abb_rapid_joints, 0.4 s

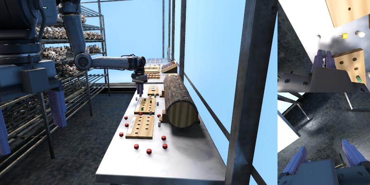R joints 90 41 -110 80 -71 3 130, 546 -304 232, 0 0 -100, 0 -100 0, 94. L joints 0 1 47 89 36 -90 1, 267 558 43, -1 0 -100, 99 -11 -1, 11. Torso joints 639. Base. Camera 860 -460 381, -49 83 -28, 86 50 -4
T_ROB_R: MoveAbsJ [89.8,40.7,-109.5,80.2,-70.6,3.2,130.1], vmax, fine, tool0;
T_ROB_R: g_MoveTo 94.0;
T_ROB_L: MoveAbsJ [0.5,1.0,46.6,88.8,36.1,-90.1,0.8], vmax, fine, tool0;
T_ROB_L: g_MoveTo 10.7;
Set_torso [639.2];
Set_base [0.0,0.0,0.0];

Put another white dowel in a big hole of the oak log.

T_ROB_L: MoveAbsJ [3.1,9.3,38.3,88.4,38.1,-97.9,7.4], vmax, fine, tool0;
T_ROB_L: g_MoveTo 0.0;
